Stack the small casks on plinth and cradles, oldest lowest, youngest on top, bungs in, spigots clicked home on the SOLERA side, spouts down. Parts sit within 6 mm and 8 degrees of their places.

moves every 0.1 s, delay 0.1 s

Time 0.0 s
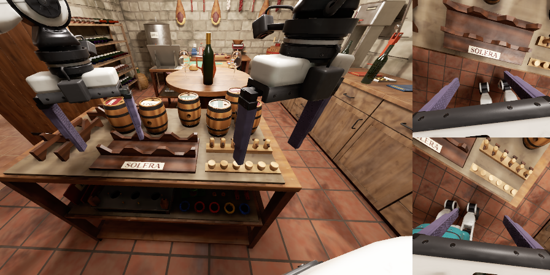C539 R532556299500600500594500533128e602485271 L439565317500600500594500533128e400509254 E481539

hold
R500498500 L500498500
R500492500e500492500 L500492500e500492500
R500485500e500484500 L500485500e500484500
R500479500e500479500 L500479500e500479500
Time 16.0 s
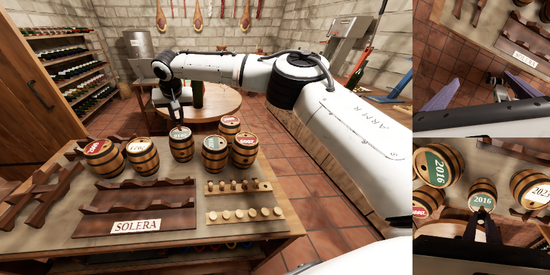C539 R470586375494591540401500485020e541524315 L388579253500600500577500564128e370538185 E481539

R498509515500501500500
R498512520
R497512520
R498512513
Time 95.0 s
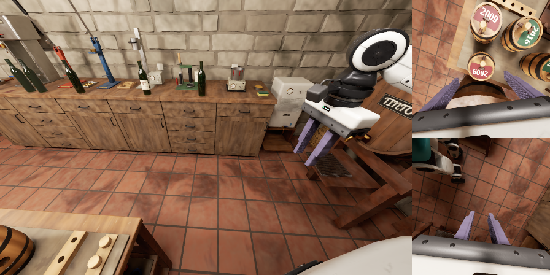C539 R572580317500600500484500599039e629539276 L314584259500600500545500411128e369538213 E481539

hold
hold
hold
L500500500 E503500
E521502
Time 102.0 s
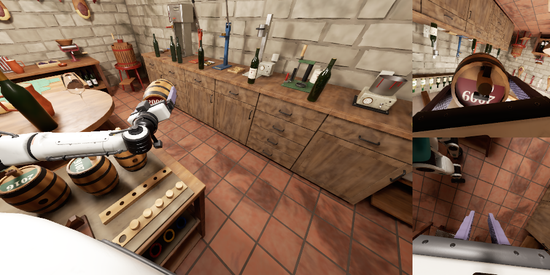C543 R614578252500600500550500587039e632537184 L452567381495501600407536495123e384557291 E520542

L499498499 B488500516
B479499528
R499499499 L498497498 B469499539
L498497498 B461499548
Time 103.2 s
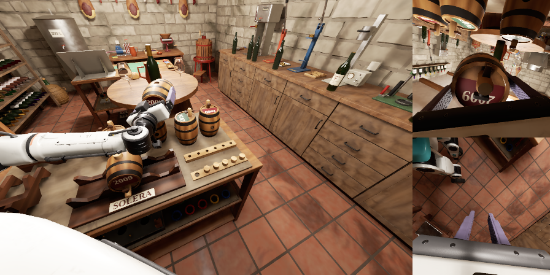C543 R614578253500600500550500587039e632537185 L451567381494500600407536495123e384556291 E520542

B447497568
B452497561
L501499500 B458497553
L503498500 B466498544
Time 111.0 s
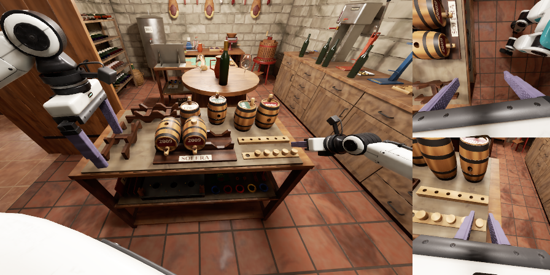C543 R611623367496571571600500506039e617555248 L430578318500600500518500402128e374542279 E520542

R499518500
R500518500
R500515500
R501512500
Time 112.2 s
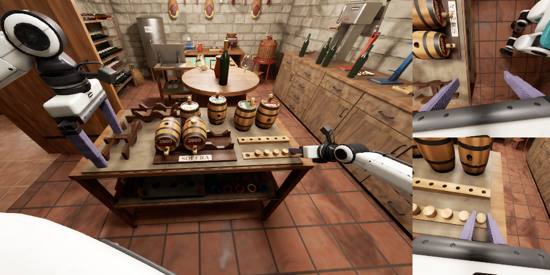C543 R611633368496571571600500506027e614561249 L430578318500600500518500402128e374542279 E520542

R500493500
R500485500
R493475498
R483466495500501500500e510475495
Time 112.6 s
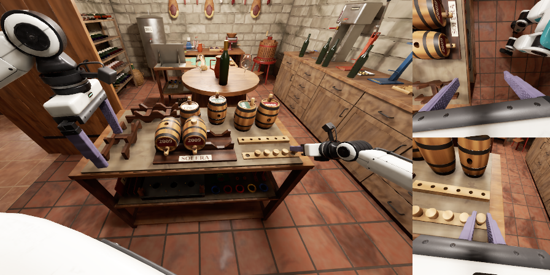C543 R611629367496571571600500506027e615559248 L430578318500600500518500402128e374542279 E520542

R470464490499504500500e510472493
R457466486498507501500
R451467484499509501500
R450466485499510500500
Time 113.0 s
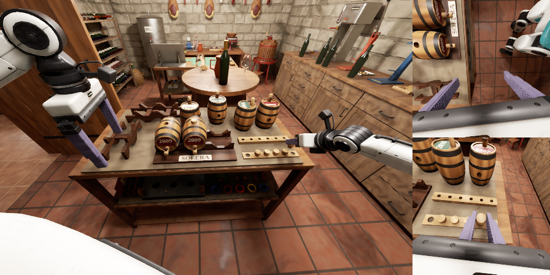C543 R596613363501571570600500498027e619549246 L430578318500600500518500402128e374542279 E520542

R449466485499510500500
R449467484499510500500
R448470484499510500500e481485523
R446474483499510500500e475483527
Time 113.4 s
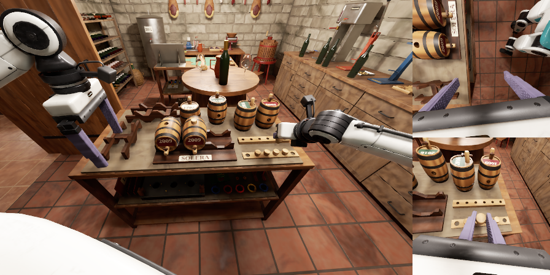C543 R577600356511571569599500485027e616543251 L430578318500600500518500402128e374542280 E520542

R443481482500510500500e467485531
R442487482500510500500 Le499501499
R441492482500510500500
R441495481500510500500
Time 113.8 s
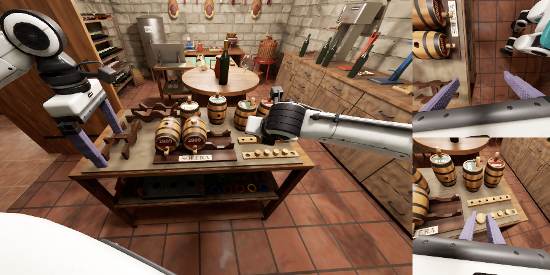C543 R550591348522571567595500468027e602537263 L430578318500600500518500402128e374542279 E520542

R441499481500509500500
R441498482501508500500
R448498484501506500500
R458498487500503500500e458500510
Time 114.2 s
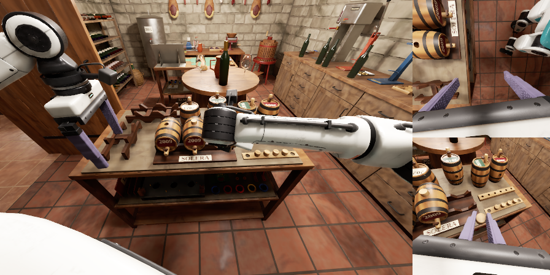C543 R524590339531571563590500456027e578538276 L430579318499600500518500402128e374542279 E520542

R475499492e477496504
R491500497e492498501
hold
hold
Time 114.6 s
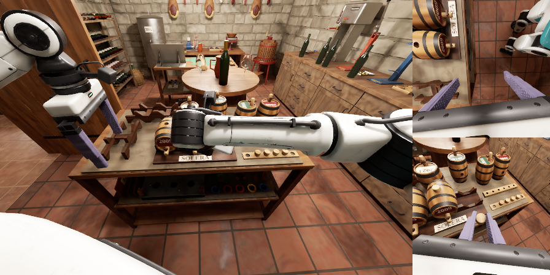C543 R515589336532571563589500454027e567537278 L430578318500600500518500402128e374542279 E520542

hold
hold
B502500502
B508500511
B517500524
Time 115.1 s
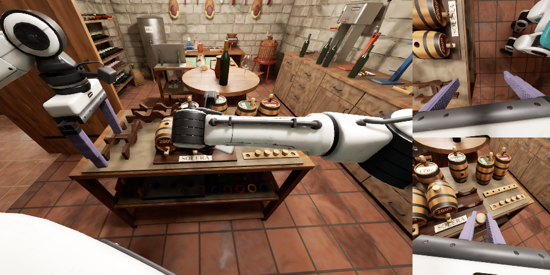C543 R515589337532571563589500454027e567537278 L430578318500600500518500402128e374542280 E520542

L499501501 B527501539
R499501502 B536502551
B543502561
B548503568
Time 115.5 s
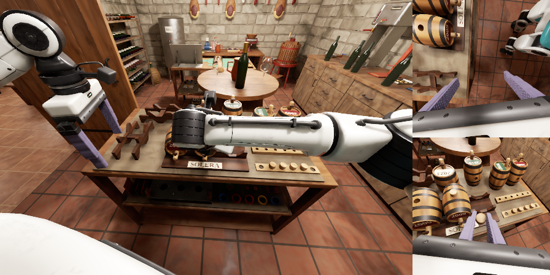C542 R515589337532571563589500454027e567537278 L430578318500600500518500402128e374542279 E520542

R499500500 L499500500 B551503571
B551503572
B548503570
B544503564
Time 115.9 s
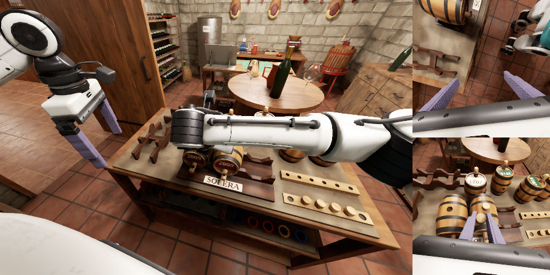C543 R515589336532571563589500454027e567537273 L430578318500600500518500402128e375542279 E520542

B539503555
B531502545
R501499500 L501500500 B522501532
B512500518
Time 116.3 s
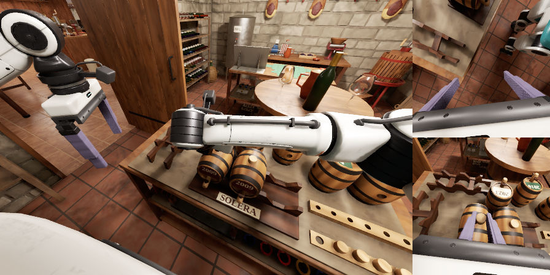C543 R515590336532571563589500454027e567537276 L430578318500600500518500402128e374542278 E520542

R501499498
L501499499
R501500499
hold
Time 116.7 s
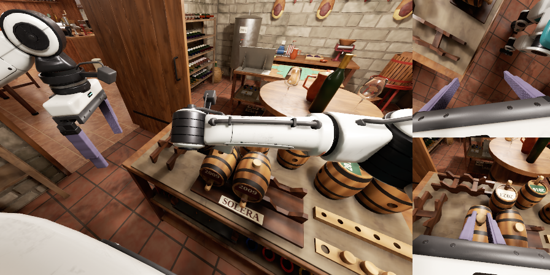C543 R515589336532571563589500454027e567537278 L430578318500600500518500402128e374542279 E520542

hold
hold
hold
R500506501
R499512502500501499500
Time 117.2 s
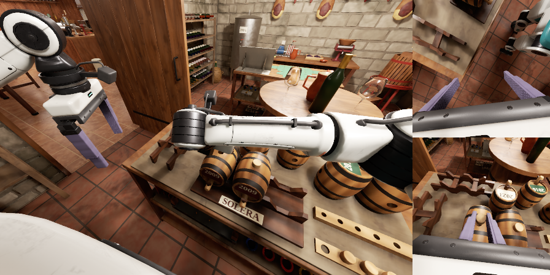C543 R515589336532571563589500454027e567537278 L430578318500600500518500402128e374542279 E520542

R499514501
R500513500
R500512500
R500512500
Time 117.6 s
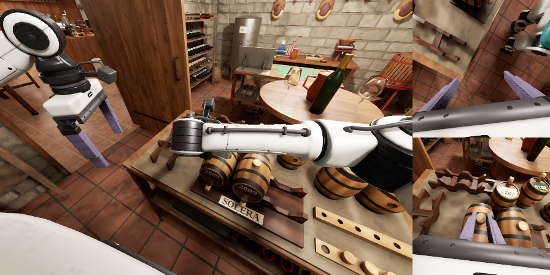C543 R515594337534571562589499454027e566540278 L430578318500600500518500402128e374542279 E520542

R500510500499500500500
R500508500
hold
R500502500
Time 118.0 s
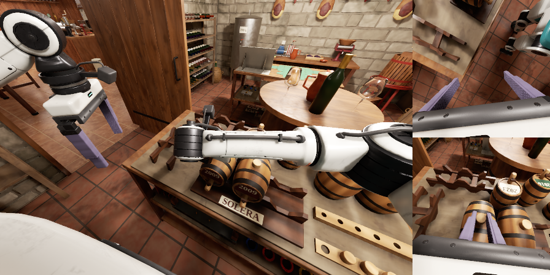C543 R515599337533571562589499454027e565542278 L430578318500600500518500402128e374542279 E520542

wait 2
R500501500500500500540
R500501500500500500540
R500501500499500500540
R500501500499500500540
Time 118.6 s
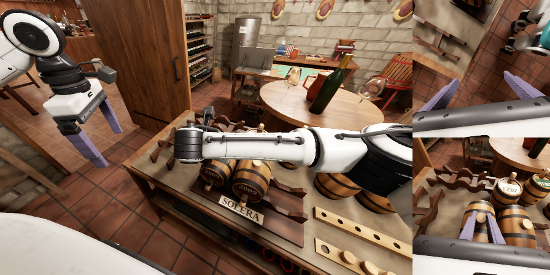C543 R515599337533571563589499454027e565543279 L430578318500600500518500402128e374542279 E520542

R500500500500500500540
R500500500500500500540
R500500500500500500540
R500500500500500500540
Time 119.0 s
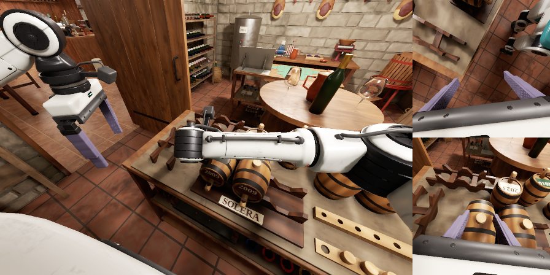C543 R515600337533571562589499454067e565543279 L430578318500600500518500402128e374542279 E520542

R500500500500500500540
R500500500500500500540
R500500500500500500521
hold
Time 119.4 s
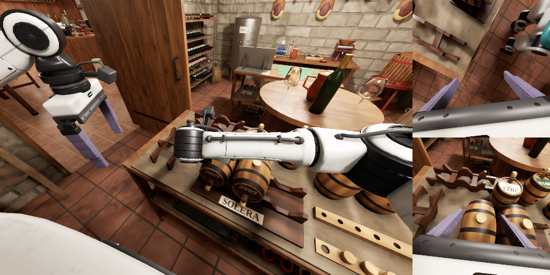C543 R515600337533571562589499454107e565543278 L430578318500600500518500402128e374542279 E520542

hold
hold
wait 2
R500496500
R500488500
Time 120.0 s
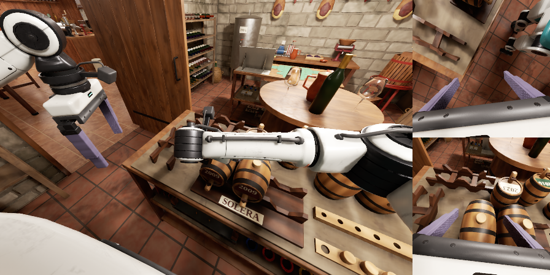C543 R515600337533571562589499454128e565543278 L430578318500600500518500402128e374542279 E520542

R504478499e505486499
R510468498e510481498
R524469495499501502500e527483494
R544479491497502504500e546488488
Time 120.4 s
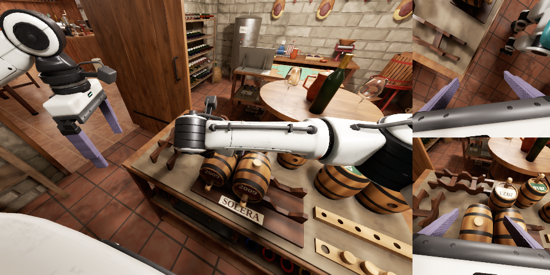C543 R517591336533571562589499454128e568538278 L430578318500600500518500402128e374542279 E520542

R557487489495503506500e558495481
R560489487494505507500e558498476
R560490486492506508500e554499472
R560490486492506509500e550500468
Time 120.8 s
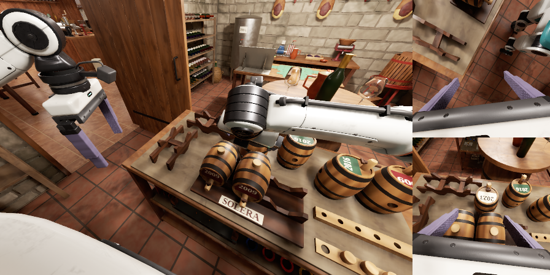C543 R539583332529577556586504450128e590534270 L430578318500600500518500402128e374542279 E520542

R560491486492506509500e546502465
R560491486491506508500e539501465
R560491486491507507500e533498465
R560492487492507507500
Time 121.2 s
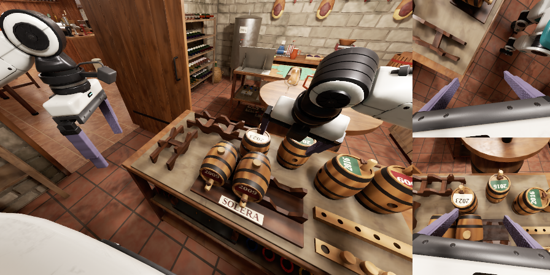C543 R565579326522587544581508442128e611535255 L430578318500600500518500402128e374542279 E520542

R560495487492507507500
R560500486491507507500
R560505486491507507500
R560509486491507506500
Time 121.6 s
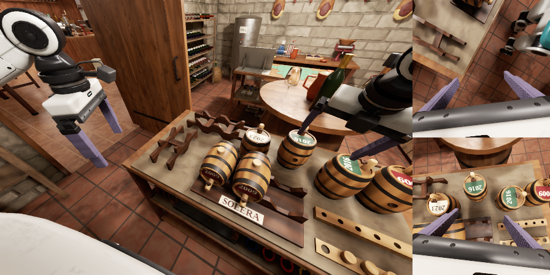C543 R592576320516594530574509433128e622535241 L430578318500600500518500402128e374542279 E520542

R560511486491507506500e509501482
R559512486491507506500
R559511486492507505500
R559512485491507505500
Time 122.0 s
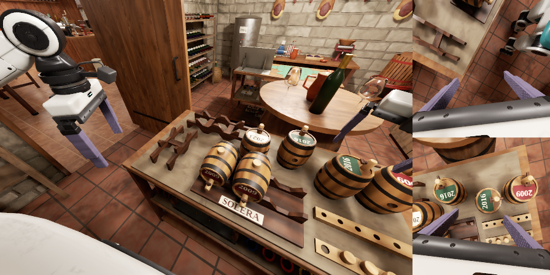C543 R615580315509598517567507426128e627537233 L430578318500600500518500402128e374542279 E520542

R560512486491507505500
R559512487493506503500
R554510488495504501500
R546508491497502500500
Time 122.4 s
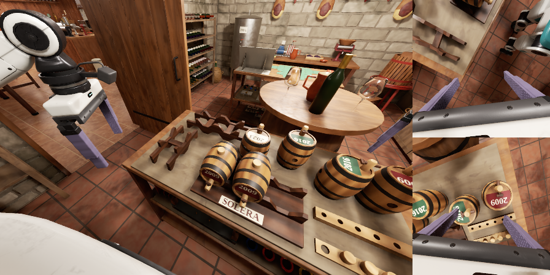C543 R644586308500600503558502418128e626538235 L430578318500600500518500402128e374542279 E520542

R531505495
R514502499
hold
hold
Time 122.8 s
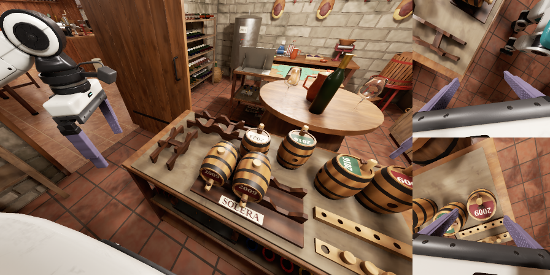C543 R658589304499600500556501417128e623537240 L430578318500600500518500402128e374542279 E520542

hold
R500512500
R500525500
R500535500e503512494
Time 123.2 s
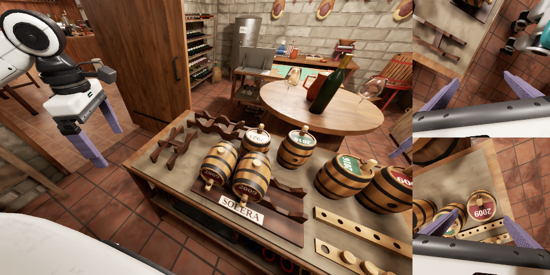C543 R658590305500600500556500417128e623538240 L430578318500600500518500402128e374542279 E520542

R500538500
R500539500
R500538500
R500533500
